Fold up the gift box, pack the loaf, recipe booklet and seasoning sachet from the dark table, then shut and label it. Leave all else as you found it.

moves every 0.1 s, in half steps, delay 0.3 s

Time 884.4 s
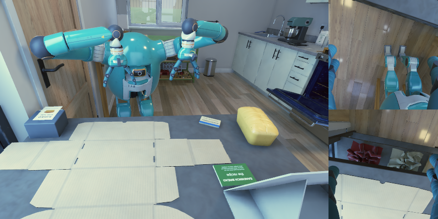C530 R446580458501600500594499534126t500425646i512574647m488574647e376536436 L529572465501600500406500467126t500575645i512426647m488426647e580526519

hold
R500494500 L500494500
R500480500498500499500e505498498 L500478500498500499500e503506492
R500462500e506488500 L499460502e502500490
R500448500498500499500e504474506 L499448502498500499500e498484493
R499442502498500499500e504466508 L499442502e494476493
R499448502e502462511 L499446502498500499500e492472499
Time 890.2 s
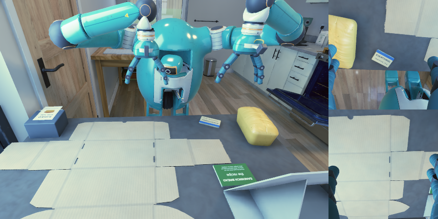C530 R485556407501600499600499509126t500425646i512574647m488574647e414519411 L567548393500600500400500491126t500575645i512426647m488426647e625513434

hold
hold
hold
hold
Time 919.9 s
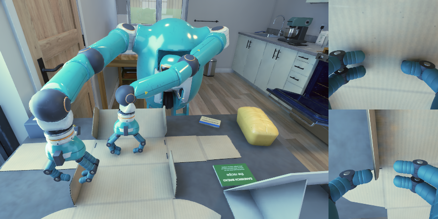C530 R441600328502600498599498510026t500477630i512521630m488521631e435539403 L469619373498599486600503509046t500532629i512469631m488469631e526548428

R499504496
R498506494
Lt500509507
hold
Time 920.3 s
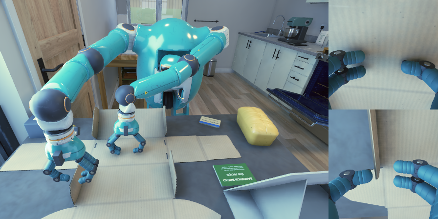C530 R441601328502600497599498510026t500477630i512521630m488521631e435539403 L469619373498599486600503509046t500532629i512469631m488469631e526548428

hold
R497518497501500502500t500505500i500495500m500495500 Li500499500
R496534495 Li500500499
R496542495499498503500t500505500i500495500m500495500 Li500500499
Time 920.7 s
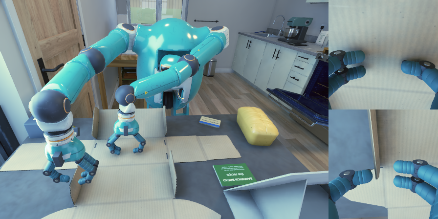C530 R441601327502600497599498510026t500477630i512521630m488521631e436539403 L469619373498599486600503509046t500532629i512469631m488469631e526548428

R496536495497498503500t500503500i500495500m500495500
R497524497t500503500i500495500m500495500 Li500500501
Rt500503500i500495500m500495500 Li500500501
R501504496t500504500i500495500m500495500
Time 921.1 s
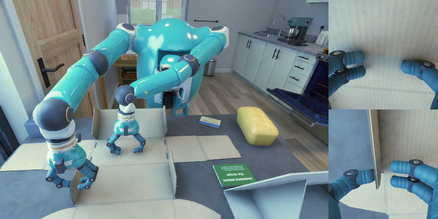C530 R440608327500600496599501511016t500483630i512516630m488515631e439542403 L469619373498599486600503509046t500532630i512469630m488469631e526548428

Rt500504500i500495500m500495500 Lt500510506
Rt500504500i500495500m500495500
Rt500504500i500495500m500495500
Rt500505500i500496500m500496500
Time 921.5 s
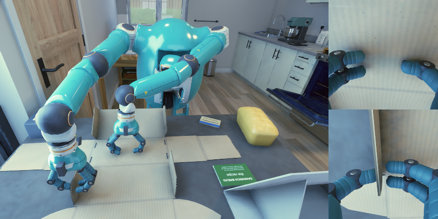C530 R440609327500600496599501511006t500487630i512510631m488510631e439543403 L469619373498599486600503509046t500532630i512469631m488469631e526548428

Rt500502498i500499499m500498499
Rt500506495i500495497m500495496
Rt500511491i500491494m500491493
Rt500512491i500490493m500490493 Lt500509507i500499500
Rt500513492i500490494m500489494
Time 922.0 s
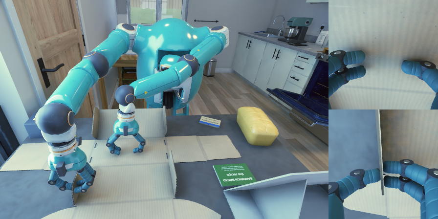C530 R440609327500600496599501511000t500489630i512507631m488506631e439543403 L469619373498599486600503509046t500533629i512469631m488469631e526548428

hold
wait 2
R500484506502500499500
R499468515
R497462527498502501500e413494524 Lt500509507
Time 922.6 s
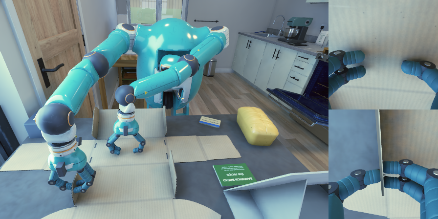C530 R440609327500600496599501511000t500491629i512505630m488505630e439543403 L469619373498599486600503509047t500532629i512469631m488469631e526548428

R499462532494502502500
R498464537494502502500
R497466546492504503500
R497464563490506501500
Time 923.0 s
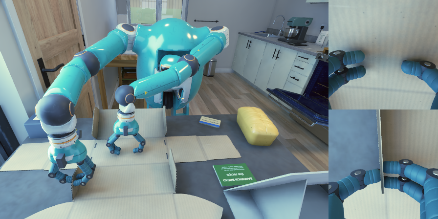C530 R440602330499600494599502510000t500490630i512505631m488505630e423542408 L469619373498599486600503509047t500532629i512469631m488469631e526547428

R496468578489508500500
R493480589489510498500t500513490i500489492m500490495
R493494596489510498500
R495512589490510495500
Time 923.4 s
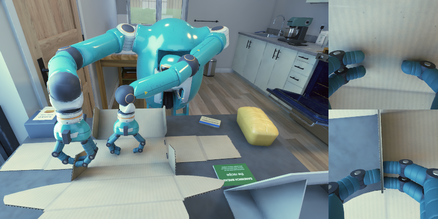C530 R439593341497599485600505507000t500490630i512505631m488505630e405540418 L469619373498599486600503509047t500532629i512468631m488469631e526547428

R498526573491510493500
R498536554
R500540536502502495500e481500526
R500534517 Lt500509507
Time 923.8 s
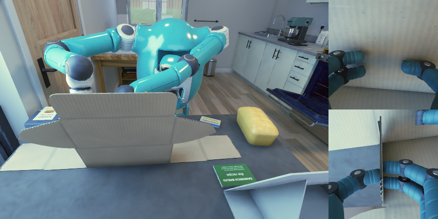C530 R438591360497597474600503498000t500490629i512505631m488505630e389539432 L469619373498599486600503509047t500532629i512468631m488469631e526547428

hold
hold
L499484498
L498442501502496506500
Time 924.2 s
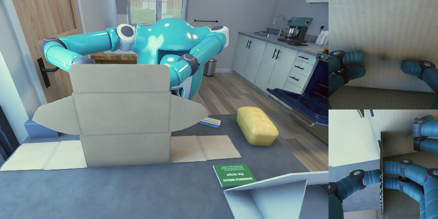C530 R437594366499596472600500496000t500490628i512506630m488505630e387537436 L469619373498599486600503509046t500532629i512468631m488469631e525547429

Rt500513493i500489494m500490494 L499418509508470512500t500503502
R501522504 L497414529517444519500t500494495e557474463
R501524504 L500420536521430522500t500493494
R501526504 L503426537523428522500t500494495
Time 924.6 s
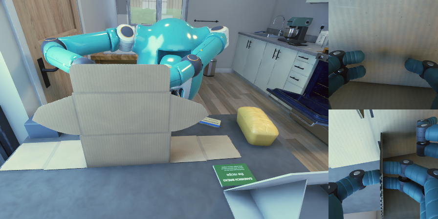C530 R437595366499596473600500496000t500490628i512506630m488505630e386537436 L468611373496599487599505513054t500540636i512468631m488469631e532545423

R501528504 L501434544524428521500
R501530504 L495448553524428521500t500499499
R501534504 L490476563524428519500
L485500571524428519500
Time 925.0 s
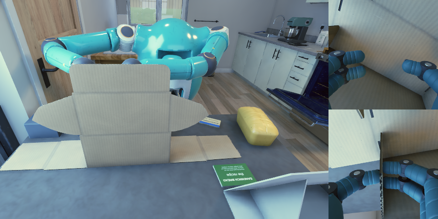C530 R437595366499596473600500496000t500490628i512506630m488505630e386538436 L468593382483599496577516562047t500533630i512469631m488469631e545543417

R501534504 L482512574524428521500
L480516577522430520500
L479516579519440517500
L475520581515454514500
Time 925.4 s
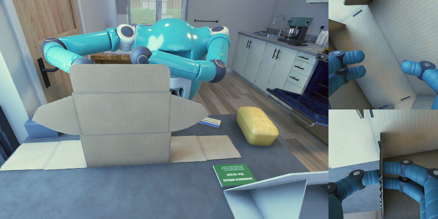C530 R437595366499596472600500496000t500490628i512505629m488505629e387538436 L465589396469595498531512594047t500532630i512468631m488469631e553554418

L476542566509474507500
L482564540e497534520
L492568494
L500556458502500499500
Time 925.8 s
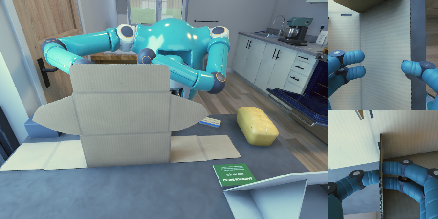C530 R437596366499596473600500496000t500490628i512505629m488505629e387538436 L460593414458591494491502600047t500532630i512468631m488469631e554566423

L505518447
L505478454
L504460458
L503458454
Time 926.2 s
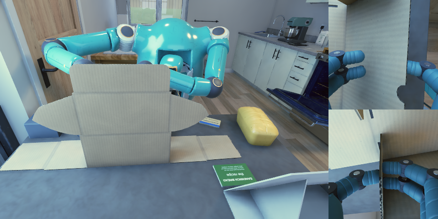C530 R437596366499596473600500496000t500490628i512505629m488505629e387538436 L458605411459591494489501599047t500532630i512468631m488469631e555569424

L503458442
L504462428t500499499
L506472421
L507482423501500502500
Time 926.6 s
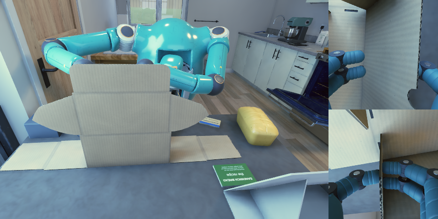C530 R437596366499596473600500496000t500490628i512505629m488505629e387538436 L460596402459591494489501599047t500533630i512468631m488469631e554562421

L504492450
Lt500497499
hold
L500502494t500495498
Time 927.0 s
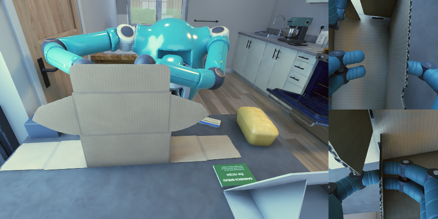C530 R437596366499596473600500496000t500490628i512505629m488505629e387538436 L461591386458591495489501599049t500534630i512468631m488469631e551556419

R501528502500498500500 Lt500494498
R501526502484498502500 L499502498
R501526502467498503500 Lt500493498
R501524502458498502500
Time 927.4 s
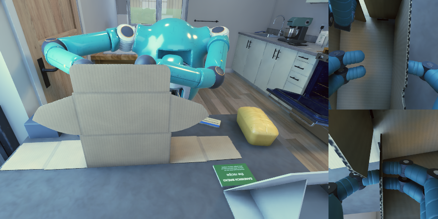C530 R438596366499596472600500496000t500490628i512505629m488505629e386538436 L461591386458591495490501599050t500535630i512468631m488469631e552556419

R501522502456500503500 L499502498
R502520499456500503500
R504516499460498501500 L499496498
R502514499475498500500 L498468505
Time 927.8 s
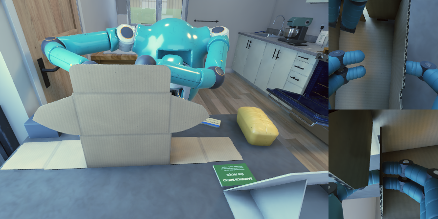C530 R437596365497583445600501496000t500490628i512505629m488505629e382538444 L461591386458591495490501599046t500532629i512468631m488469631e552556419

R502514499 L504436511
L538418499t500498500e529460481
L576418482500500500500t500501501
L603430480499500498500t500503501
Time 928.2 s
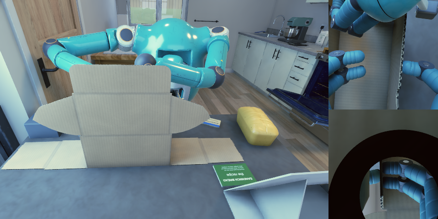C530 R438596365497571429600500496000t500490629i512505629m488504630e380541448 L461586387458591494489501599044t500530628i512468631m488469631e552553418

L617446488498498494500t500503501
L624460497493494487500
L628470503488490483500e597482498
L632476508486488479500t500501500e609462502
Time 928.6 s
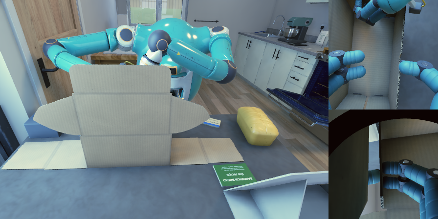C530 R438596365497571429600500496000t500490629i512505629m488504630e380541448 L478569384459591493488503599045t500530629i512468631m488469631e567547414

R500514500500500500500 L634478508486486479500e617438507
R495514498502500493500i500491495m500490493 L632482508488486479500e619426519
R489514498501500485500 L631488511488486479500e609440532
R482512498502500480500 L626510519486486479500e597474540
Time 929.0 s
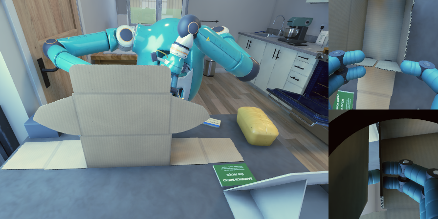C530 R438596365497571429600500496000t500490629i512505629m488504630e379541449 L507562385471594481482514597046t500532629i512468631m488469631e591539415

R478514497502500480500 L617536526486486479500e595486547
R477514495502500480500 L607560532488486479500e586490552
R479514495502500480500 L597574536486486479500e574504553
R484514497502500487500 L594582537486486479500
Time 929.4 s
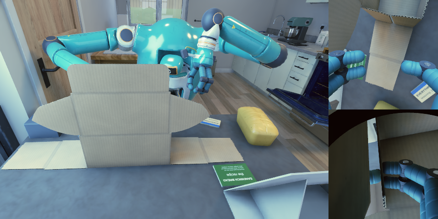C530 R436596365505571430599489496000t500490629i512505629m488505630e377536453 L535561389487594468474528593046t500532629i512468631m488469631e614531424

R490514497 L592584538486486479500
L592580538486486479500
L585574538489488481500
L551546524493492487500
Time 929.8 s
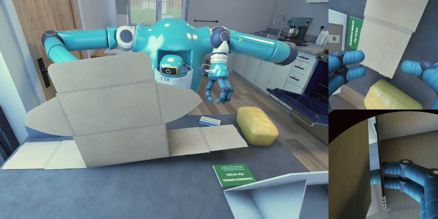C530 R434596364513571431598478497000t500490629i512505629m488505630e376533456 L557577397505591458470542586046t500532629i512468631m488469631e629535436

L515516507
hold
hold
Ri500491496m500488492
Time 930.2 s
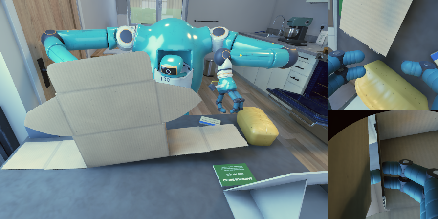C530 R434596364513571431598479497000t500490629i512505629m488505630e376533456 L572589404518586452469551580046t500532629i512468631m488469631e635539444

hold
hold
L499502496
hold
hold
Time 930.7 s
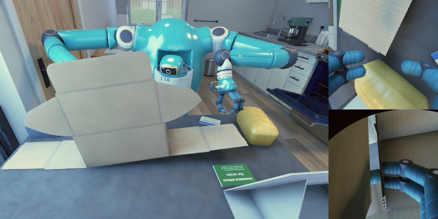C530 R434596364513571431598479497000t500490629i512505629m488505630e376533456 L572589404518586453469551580046t500532629i512468631m488469631e635539444

hold
L501534496495500498500
L505568490490502497500
L507578483490502495500
L508568474490502495500e496536508
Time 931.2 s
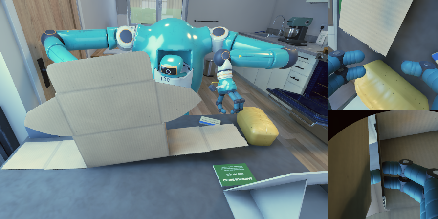C530 R434596364513571431598479497000t500490629i512505629m488505630e376533456 L572590403519586452469551580046t500532629i512468631m488469631e635541444

L504540452489502498500e494516500
R497514497498502501500 L501506436489502498500e492500490
R506516498498502511500 L490458455e488480479
R515516499497500522500 L479416482498500501500e488462472
